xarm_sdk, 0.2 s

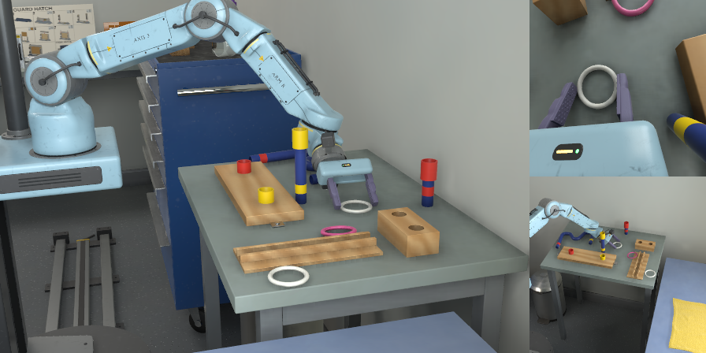R 575 -492 15, -6 -79 -61, -100 8 0, 62. Base. Camera 141 -1644 461, 23 92 -30, 97 -25 -3
arm.set_servo_cartesian([575.2, -491.8, 14.6, 179.9, -52.2, -94.5])
arm.set_gripper_position(733)
base.move(0.0, 0.0, 0.0)

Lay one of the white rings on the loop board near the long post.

arm.set_servo_cartesian([575.2, -491.8, 30.9, 179.9, -52.2, -94.4])
arm.set_gripper_position(676)
base.move(0.0, -0.2, 0.0)
